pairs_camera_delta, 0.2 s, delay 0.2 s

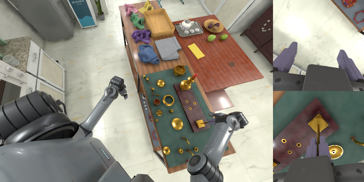R 543 228 759, 0 36 93, -27 90 -35, 8. L -122 21 864, 0 37 93, 70 67 -26, 94. Base. Camera 977, 0 -36 -93

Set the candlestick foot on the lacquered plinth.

R: position x=+0 y=+1 z=+4 grip=-7 | L: position x=+1 y=+0 z=+0 | base forward=+0 left=+0 turn_left=+0.0
